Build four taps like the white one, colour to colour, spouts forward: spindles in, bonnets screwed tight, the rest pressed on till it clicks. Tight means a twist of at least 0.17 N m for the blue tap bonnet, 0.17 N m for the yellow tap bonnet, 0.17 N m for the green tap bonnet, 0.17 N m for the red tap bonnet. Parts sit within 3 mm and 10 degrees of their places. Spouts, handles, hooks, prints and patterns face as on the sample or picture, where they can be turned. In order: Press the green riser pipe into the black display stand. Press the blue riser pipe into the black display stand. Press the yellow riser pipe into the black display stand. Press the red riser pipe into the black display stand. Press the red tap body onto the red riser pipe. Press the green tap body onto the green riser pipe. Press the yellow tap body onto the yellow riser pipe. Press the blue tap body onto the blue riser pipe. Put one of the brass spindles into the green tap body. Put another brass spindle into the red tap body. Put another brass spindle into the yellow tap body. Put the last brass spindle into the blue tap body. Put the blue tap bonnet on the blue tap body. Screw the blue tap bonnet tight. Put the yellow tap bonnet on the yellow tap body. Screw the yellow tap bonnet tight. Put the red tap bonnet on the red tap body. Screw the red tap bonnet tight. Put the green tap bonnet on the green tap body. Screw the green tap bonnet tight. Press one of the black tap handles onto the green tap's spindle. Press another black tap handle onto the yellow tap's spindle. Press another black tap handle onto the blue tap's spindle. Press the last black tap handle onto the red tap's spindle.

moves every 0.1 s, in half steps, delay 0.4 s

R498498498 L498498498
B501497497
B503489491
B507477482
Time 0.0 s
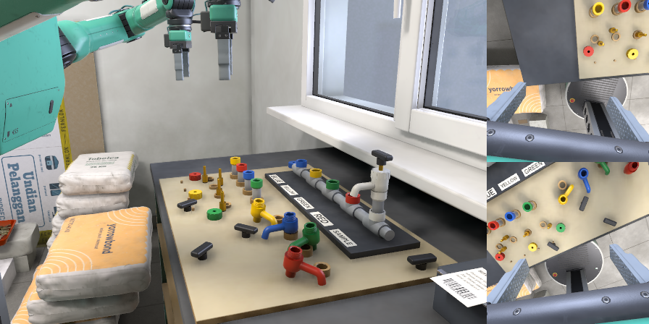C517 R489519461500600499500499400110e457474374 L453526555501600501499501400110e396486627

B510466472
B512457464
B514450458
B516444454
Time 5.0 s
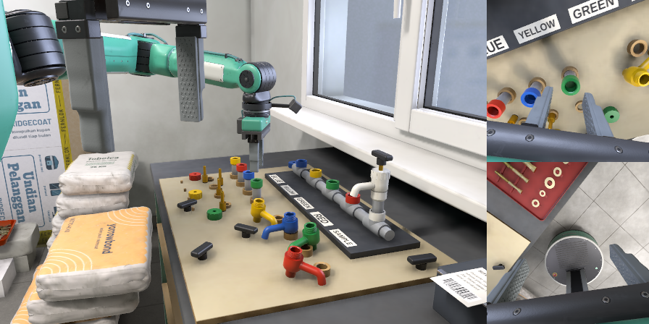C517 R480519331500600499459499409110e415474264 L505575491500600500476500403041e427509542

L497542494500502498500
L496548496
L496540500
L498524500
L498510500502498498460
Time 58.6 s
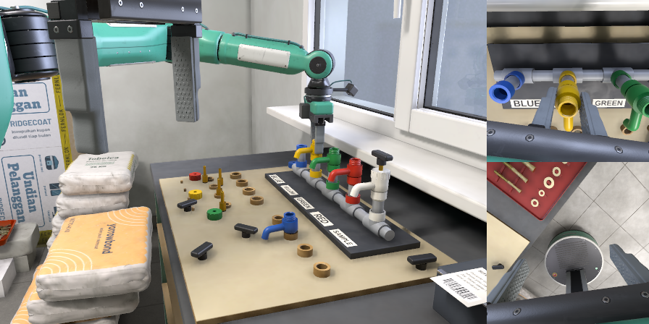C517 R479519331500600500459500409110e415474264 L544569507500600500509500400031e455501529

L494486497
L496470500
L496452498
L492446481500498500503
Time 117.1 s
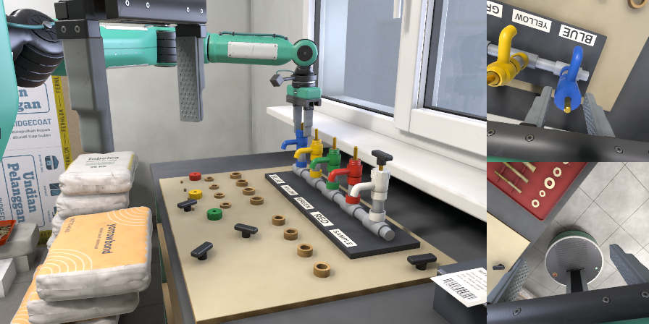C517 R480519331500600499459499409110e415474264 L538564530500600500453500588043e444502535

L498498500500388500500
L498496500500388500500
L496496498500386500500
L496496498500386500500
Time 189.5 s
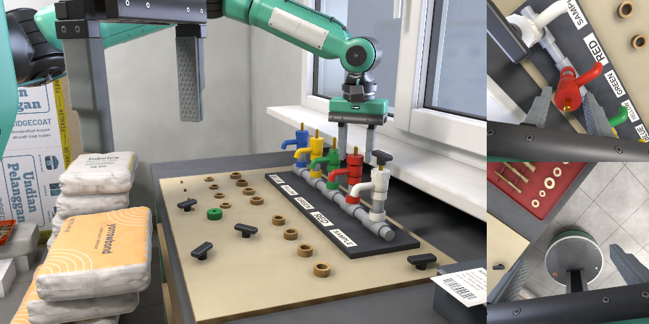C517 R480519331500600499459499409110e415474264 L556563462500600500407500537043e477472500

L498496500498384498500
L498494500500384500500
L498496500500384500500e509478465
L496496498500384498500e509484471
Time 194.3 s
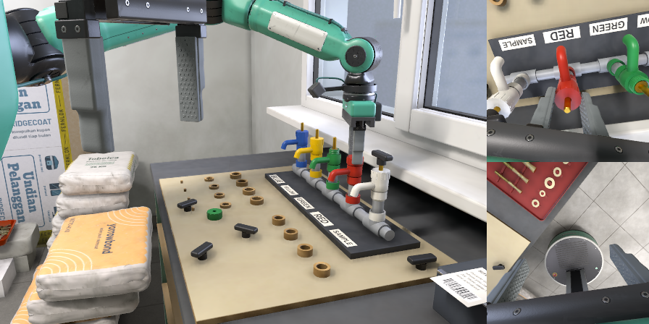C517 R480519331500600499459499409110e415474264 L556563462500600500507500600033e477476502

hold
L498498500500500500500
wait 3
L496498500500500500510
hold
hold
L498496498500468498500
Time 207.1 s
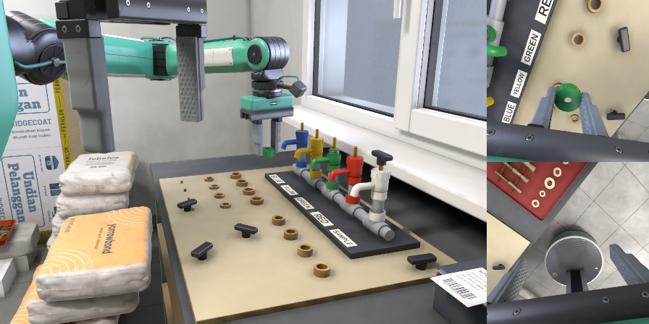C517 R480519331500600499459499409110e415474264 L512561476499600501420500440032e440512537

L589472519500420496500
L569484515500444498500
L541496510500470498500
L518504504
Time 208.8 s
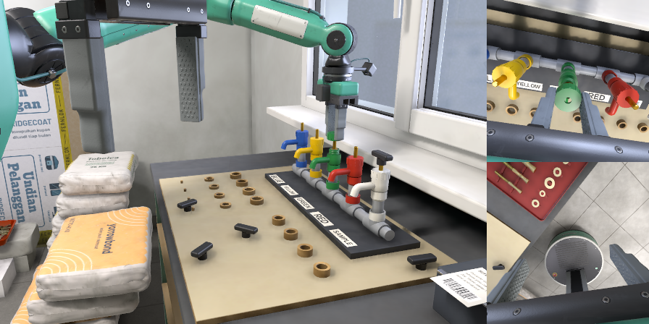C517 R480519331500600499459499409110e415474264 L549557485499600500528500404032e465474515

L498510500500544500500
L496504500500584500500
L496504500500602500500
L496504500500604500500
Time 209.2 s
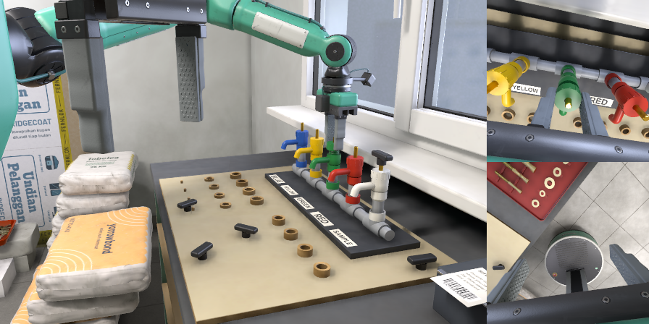C517 R480519331500600499459499409110e415474264 L549562485499600500527500404032e466475515

L496504500500606500500
L496504500500606500500
L496504500500606500500
L496504500500606500500
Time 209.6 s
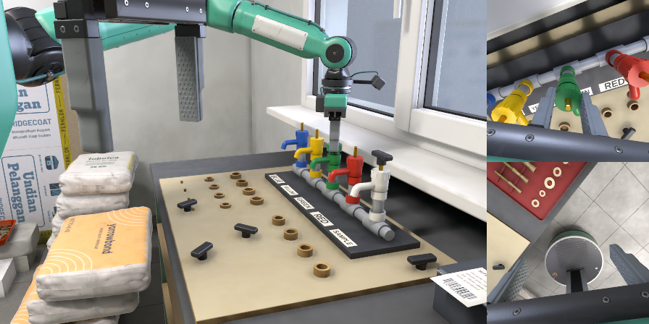C517 R480519331500600499459499409110e415474264 L549563485500600499467499406032e466478516

L496504500500606500500
L496504500500606500500
L496504500500606500500
L496502500500606500500
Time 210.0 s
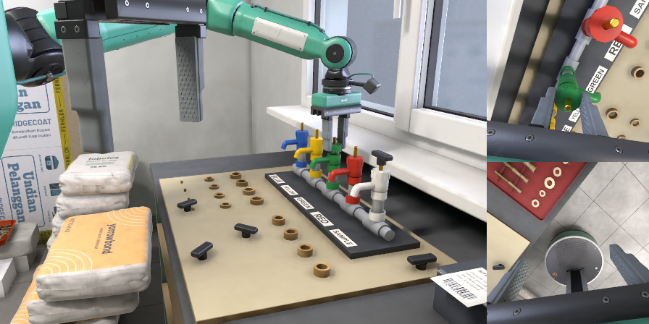C517 R480519331500600499459499409110e415474264 L549563485500600500409499458032e466480517

L496502500500606500500e507496493
L496500500500606500500
L496500498500606500500
L496500498500606500500
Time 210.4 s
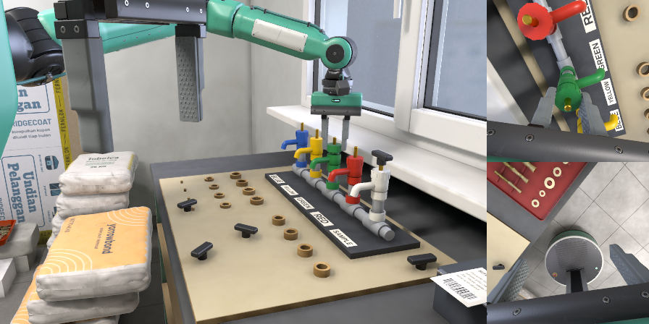C517 R480519331500600499459499409110e415474264 L550563485500600500407500536032e466481517

L496498500500606500500
L496498500500598500500
L496498498500560500500
L496498500500520500500
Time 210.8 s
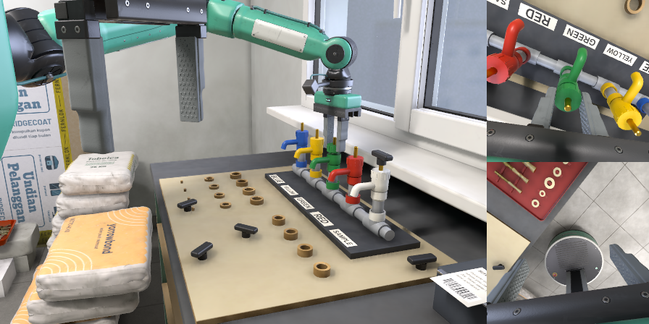C517 R480519331500600499459499409110e415474264 L550563485500600500461500592032e466481517

hold
hold
L496498500500500500511
hold
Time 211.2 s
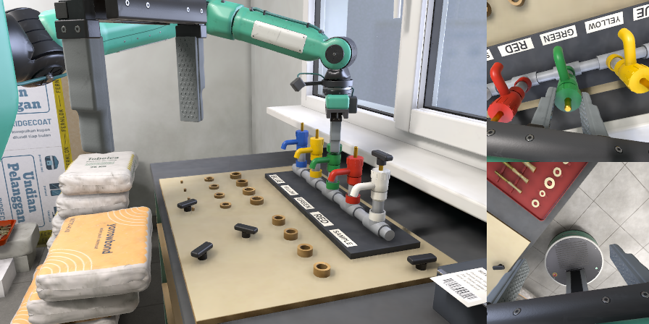C517 R480519331500600499459499409110e415474264 L550563485500600500516499599032e466483518

hold
L496496498
L496496498500492500500
L496496498500450500500
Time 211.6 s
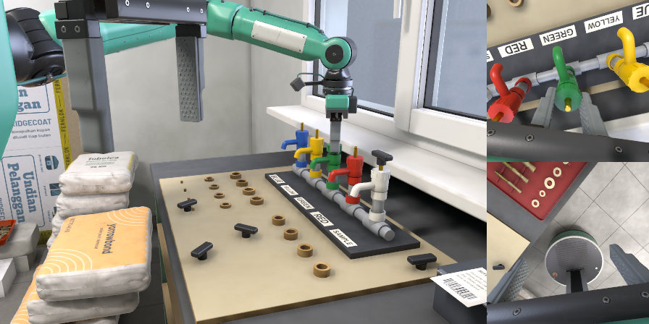C517 R480519331500600499459499409110e415474264 L550563485500600500517500599042e465483518

L496496500500406500500
L496496500500388500500
L498496500500384500500
L498496500500384500500
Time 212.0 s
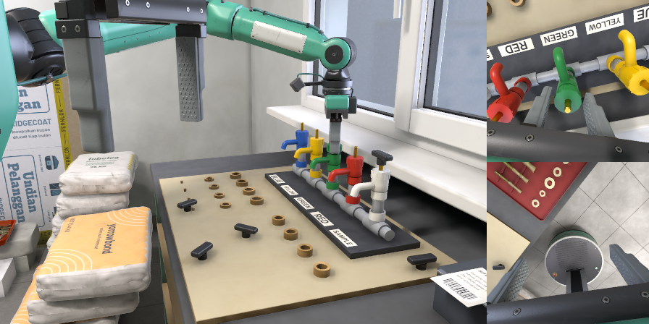C517 R480519331500600499459499409110e415474264 L549563485500600500509500600043e465483518

L496496498500384500500
L496498500500382500500
L498498500502382498500
L498496500502384500500e507494491
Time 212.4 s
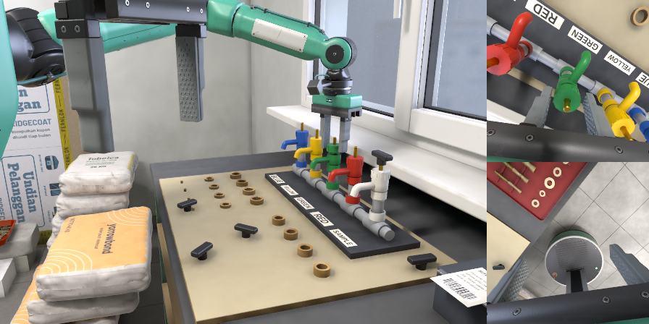C517 R480519331500600499459499409110e415474264 L549563485499600500431500573043e466481517

L496496498500384500500
L496498500500384500500
L496496500500384498500
L496496500500382498500
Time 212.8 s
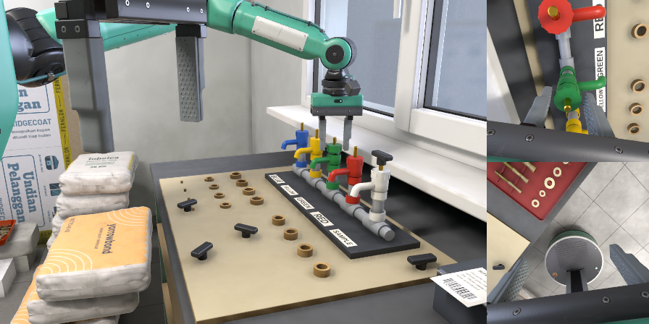C517 R480519331500600499459499409110e415474264 L549563485500600500400500492043e466478516

L496496498500382500500
L498496500500384500500
L498496500500384500500
L498496500500384500500
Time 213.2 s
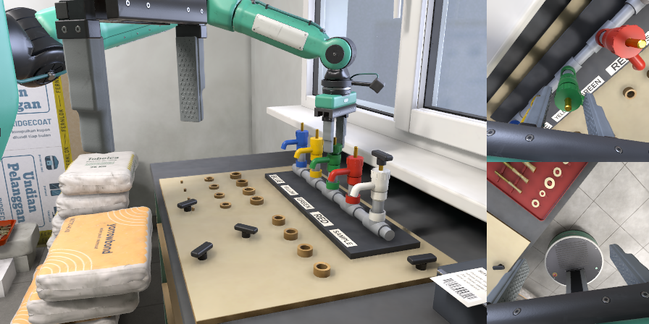C517 R480519331500600499459499409110e415474264 L549563485500600500444500417043e466476515

L498496500500384500500e510476477
L496496500500382498500
L496496498500382498500
L496496500500384500500
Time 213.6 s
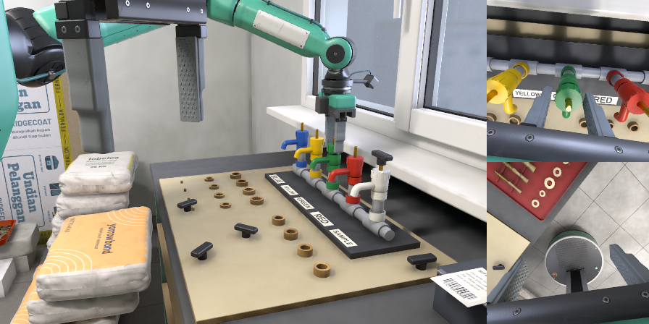C517 R480519331500600499459499409110e415474264 L549563485499600500529500404043e467473513

L498496500500384500500e513476469
L498496500500384500500
L498496498500392498486
L496496498500432498500
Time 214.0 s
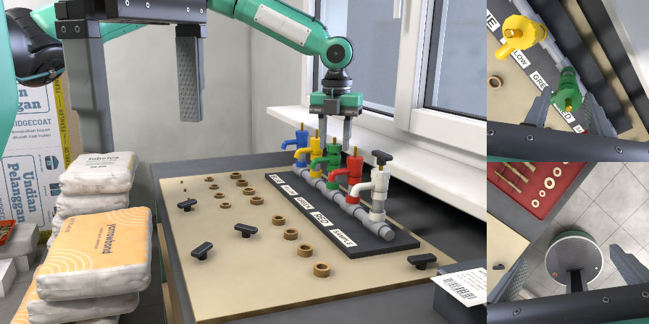C517 R480519331500600499459499409110e415474264 L549563485500600500593500463043e468467509

hold
hold
L498498500500508500500
L498498500500550500500e504512504
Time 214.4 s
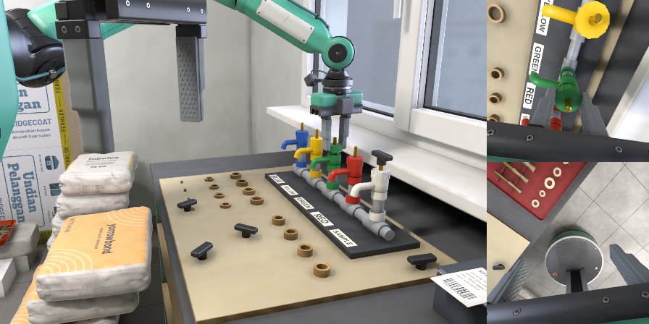C517 R480519331500600499459499409110e415474264 L549563485500600500591500542032e470462504

L496498500500594500500
L496498500500612500500
L496498500500616502500
L496498500500618502500
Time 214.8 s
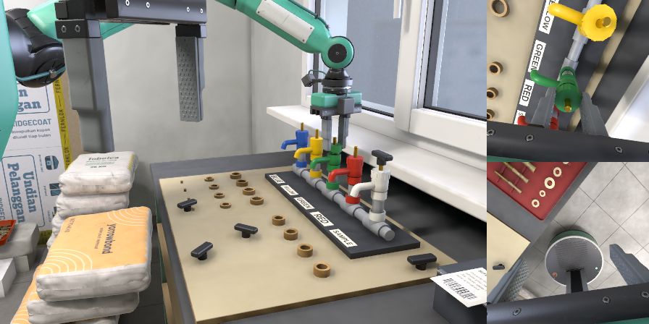C517 R480518331500600499459499409110e415474264 L549563485500600500592500539032e470461503

L496498498500616500500e503524510
L494500497502616500500
L494500499502618500500
L494500499500618502500
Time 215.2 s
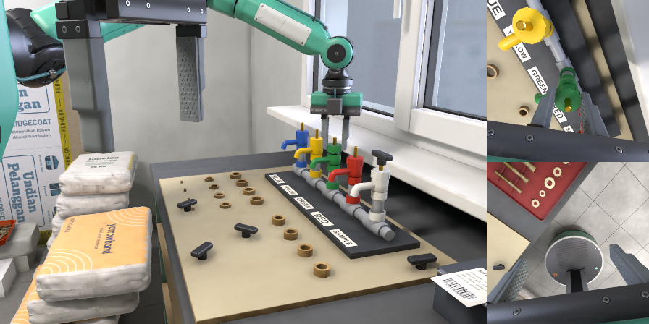C517 R480519331500600499459499409110e415474264 L550563485500600500590500457032e468467509

L494500499502616502500
L494500499502616502500
L494500499500618502500
L494500499500618500500
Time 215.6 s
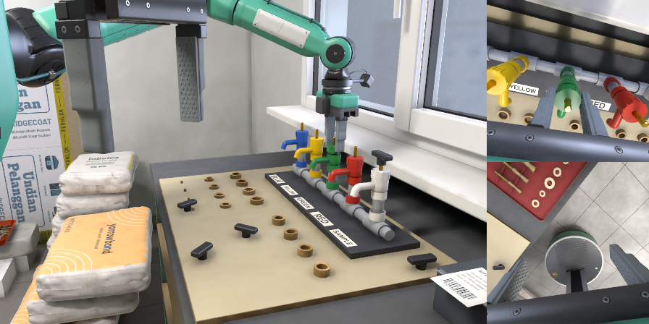C517 R480519331500600499459499409110e415474264 L550563485500600499522499403032e467472512

L494500499500616500500
L494500501500616500500
L496500502500616500500
L496500500502616500500
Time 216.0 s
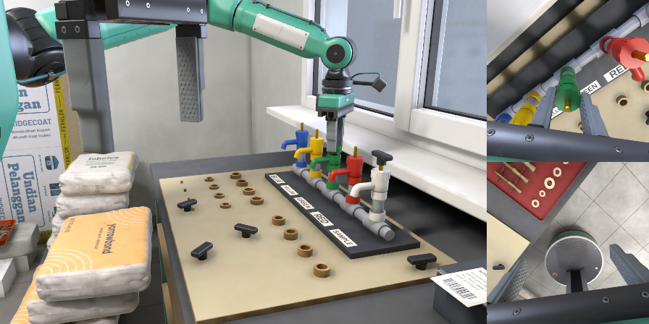C517 R480519331500600499459499409110e415474264 L550563485500600500438500422032e467476515

L496500500502618500500
L496500502500618500500
L496500502500616500500
L496500500500616500500
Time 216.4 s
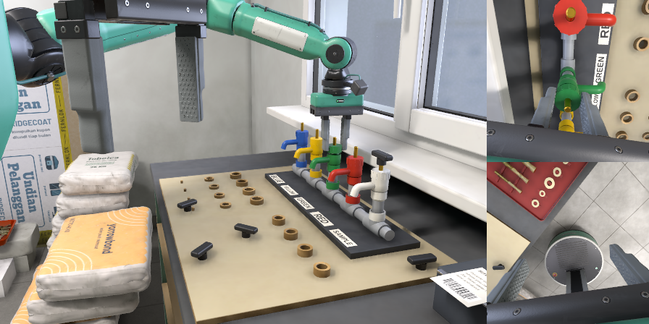C517 R480519331500600499459499409110e415474264 L550563485500600500400500499032e466479516

L496500500500618500500
L496502500500618500500
L496502500500608500500
L496500500500566500500
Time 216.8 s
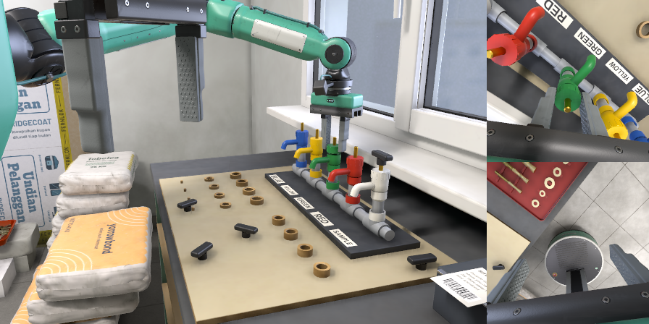C517 R480519331500600499459499409110e415474264 L549563485500600500436500577032e465481517

L496500500500524502500
hold
hold
L496500498500498500510
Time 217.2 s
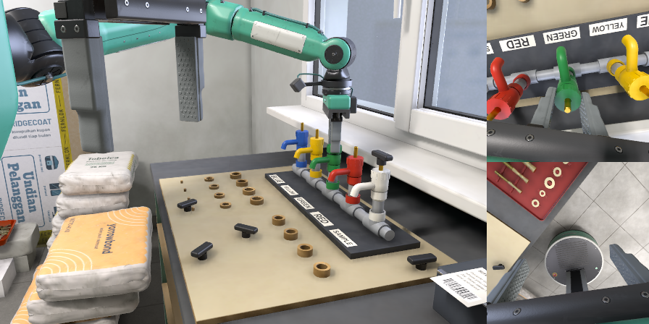C517 R480519331500600499459499409110e415474264 L549563485500600500513500599032e465483518

hold
hold
hold
L498496500500492500500
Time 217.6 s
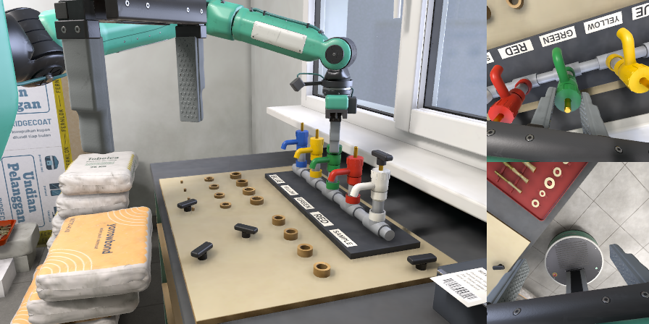C517 R480519331500600499459499409110e415474264 L549563485500600500518500598032e465483518

L498496500500450500500
L496498498500406500500
L496496498500388498500
L496496500502384498500
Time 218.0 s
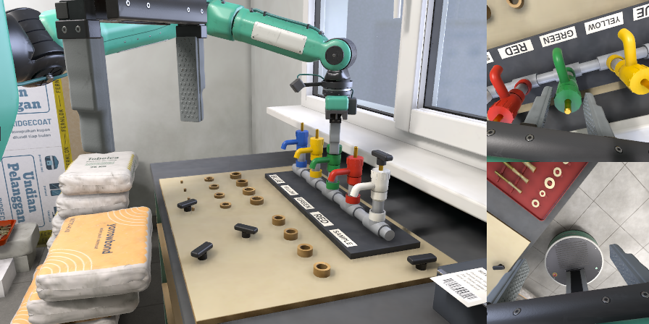C517 R480519331500600499459499409110e415474264 L549564485500600500516500599042e465483518

L498496500500382500500
L498496500500382500500
L496496500500384500500
L496496500500384500500e507496493
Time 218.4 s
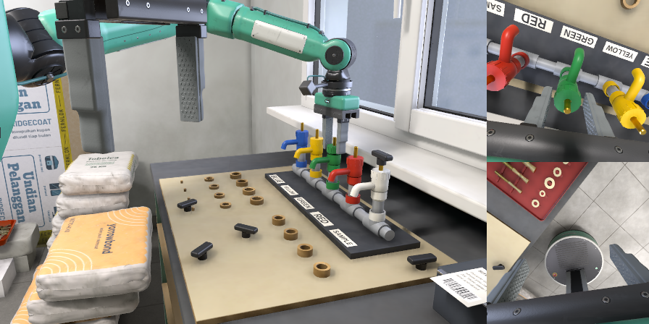C517 R480519331500600499459499409110e415474264 L549564485500600500449500586042e466481517

L496498500500384500500
L498498500502384500500
L498496498502382500500
L498496498500382498500
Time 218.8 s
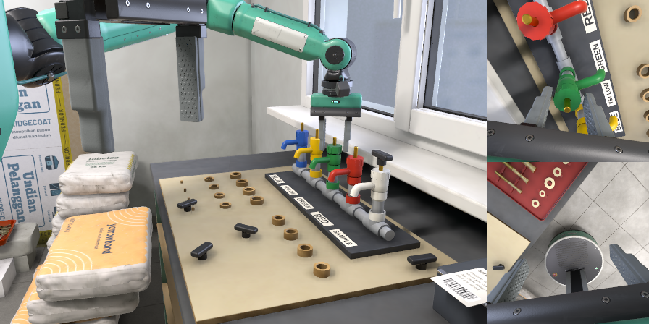C517 R480519331500600499459499409110e415474264 L549564485500600500401500514042e466479516

L496496500500384498500
L496496500500384500500
L496496500500384500500
L496496500500384500500
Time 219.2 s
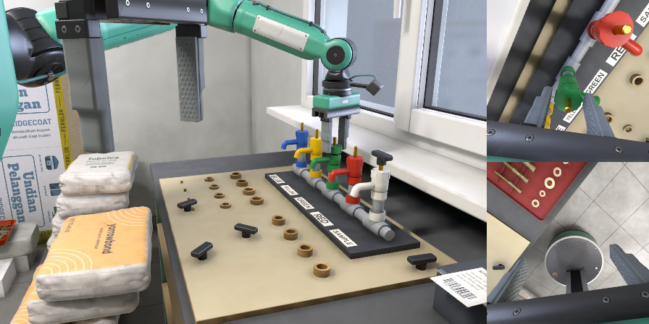C517 R480519331500600499459499409110e415474264 L550564485500600500427500432042e467477515

L498496500500384498500
L498496498500382498500
L496496500500382500500
L496496500500384500500
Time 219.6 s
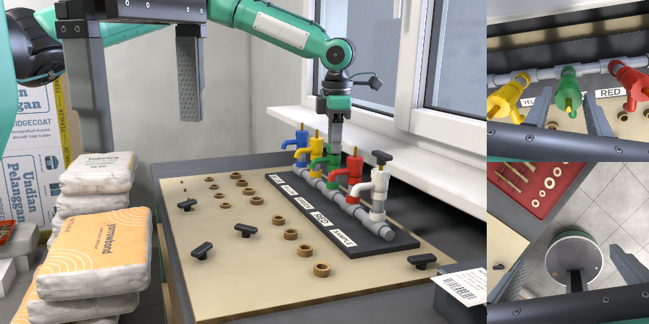C517 R480519331500600499459499409110e415474264 L549564485499600500507500400042e467474513

L498496498500384498500e513474471
L498496500500384498500
L496496500500384500500
L496496500500390500487
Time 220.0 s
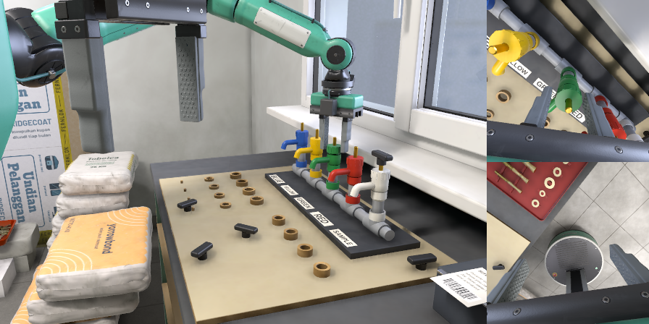C517 R480519331500600499459499409110e415474264 L549564485499600500582500443042e468470510

L498496500500432498500
L498496498500478498500
hold
L498496500500508500497
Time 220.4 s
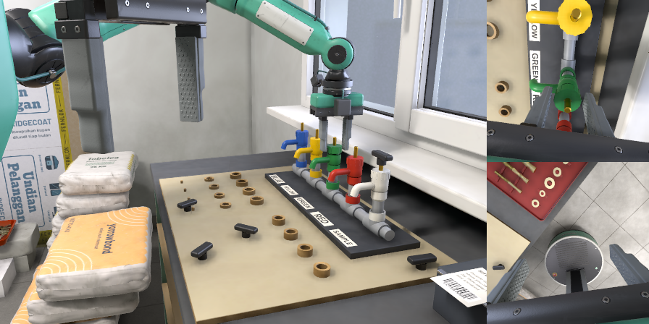C517 R480519331500600499459499409110e415474264 L549564485499600500596501528042e469464505

L498496500500550500500e504512504
L498498498500594500500
L496498498500614500500
L496498498500616500500
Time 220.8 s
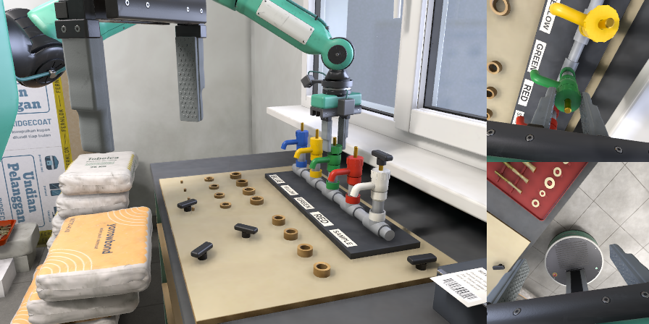C517 R480519331500600499459499409110e415474264 L549564485499600500589501545032e470462504

L496498498500616500500e501526514
L496498500500618502500
L494498499500618502500
L494498499500616502500
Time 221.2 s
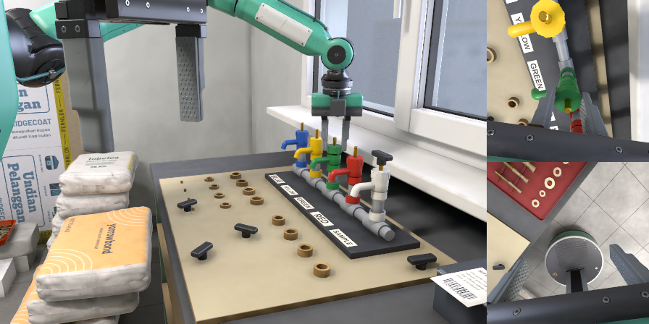C517 R480519331500600499459499409110e415474264 L549564485500600500597500478032e469466507

L494498499500616502500
L494500499500616502500
L494500499500618502500
L494500499502618502500
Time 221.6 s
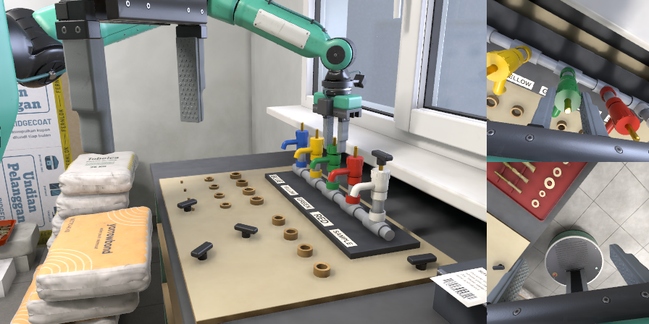C517 R480519331500600499459499409110e415474264 L550564485500600500543500410032e467471512

L494500499502616500500
L494500501500616500500
L494500501500616502500
L494500501502616502500
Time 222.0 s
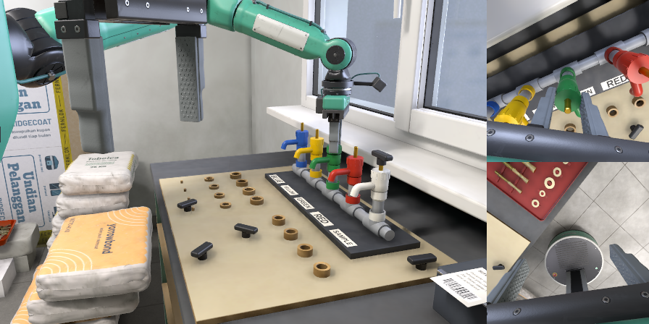C517 R480519331500600499459499409110e415474264 L550564485500600500457500410032e467476515

L496500502502618500500
L496500502500618500500
L496500502500616500500
L496500502500616500500
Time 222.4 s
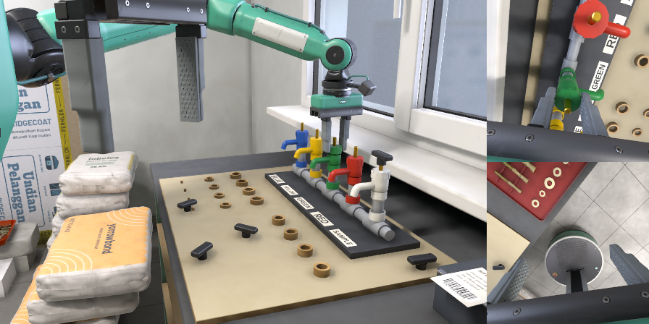C517 R480519331500600499459499409110e415474264 L550564485500600500403500476032e466479516

L496500502500618500500
L496500500502618500500
L496500500502616500500
L498500500500608502500
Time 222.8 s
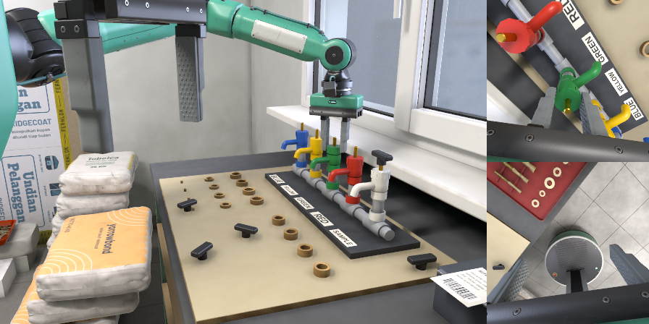C517 R480519331500600499459499409110e415474264 L549564485500600499421500561032e466481517

L498500500500568502500
hold
hold
L496500500500500500500
